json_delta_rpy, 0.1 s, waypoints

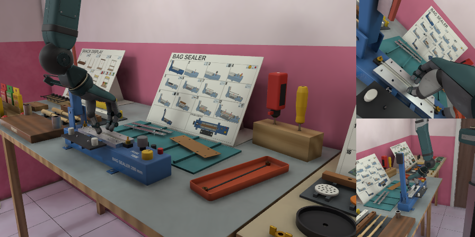R 354 -296 884, 4 -3 -100, 67 -74 5, 18, tips 15 30 124, 23 64 125, 6 63 125. Base. Camera -499 -459 1138, 96 -5 -26, -6 -100 -1

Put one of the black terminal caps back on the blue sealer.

{"arm": {"position": {"x": -0.2, "y": 0.2, "z": 19.5}, "rotation": {"roll": -0.1, "pitch": 0.1, "yaw": -0.1}, "grip": 0.26, "thumb": {"thumb_x": 0.0, "thumb_y": -3.1, "thumb_z": 0.0}, "index": {"index_x": 0.0, "index_y": 3.0, "index_z": 0.0}, "middle": {"middle_x": 1.0, "middle_y": 4.0, "middle_z": 0.0}}, "base": {"forward": 0.2, "left": 0.0, "turn_left": 0.0}}
